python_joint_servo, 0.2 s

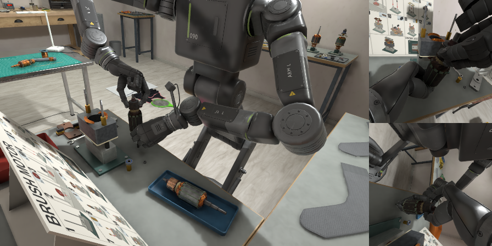R joints 109 42 -135 118 -15 29 28, 329 -49 978, 34 56 -76, -83 55 4, 24, tips 15 27 124, 23 67 125, 6 65 124, -10 43 56, -22 42 51. L joints 48 37 -101 120 -16 -49 137, 333 -41 861, 4 -74 -67, -100 -3 -3, 0, tips 14 -43 122, 17 -52 123, 7 -44 65, -10 -41 58, -22 -41 52. Torso joints 358. Base. Camera 694 490 1303, -64 -56 -52, -69 72 6
right.servo_j([1.901, 0.738, -2.358, 2.056, -0.261, 0.508, 0.490])
right.gripper.move(0.024)
right.move_thumb(0.015, 0.027, 0.124)
right.move_index(0.023, 0.067, 0.125)
right.move_middle(0.006, 0.065, 0.124)
right.move_ring(-0.010, 0.043, 0.056)
right.move_little(-0.022, 0.042, 0.051)
left.servo_j([0.845, 0.645, -1.755, 2.088, -0.279, -0.859, 2.394])
left.gripper.move(0.000)
left.move_thumb(0.014, -0.043, 0.122)
left.move_index(0.017, -0.052, 0.123)
left.move_middle(0.007, -0.044, 0.065)
left.move_ring(-0.010, -0.041, 0.058)
left.move_little(-0.022, -0.041, 0.052)
torso.move(0.358)
base.move(0.000, 0.000, 0.000)

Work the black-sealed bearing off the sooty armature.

right.servo_j([1.900, 0.735, -2.358, 2.054, -0.261, 0.508, 0.491])
right.gripper.move(0.009)
right.move_thumb(0.017, 0.054, 0.115)
right.move_index(0.021, 0.053, 0.121)
right.move_middle(0.005, 0.053, 0.119)
right.move_ring(-0.011, 0.043, 0.055)
right.move_little(-0.021, 0.042, 0.051)
left.servo_j([0.846, 0.645, -1.756, 2.091, -0.279, -0.862, 2.391])
left.move_thumb(0.017, -0.053, 0.119)
left.move_index(0.018, -0.044, 0.120)
left.move_middle(0.007, -0.044, 0.063)
left.move_ring(-0.010, -0.042, 0.056)
left.move_little(-0.022, -0.041, 0.051)
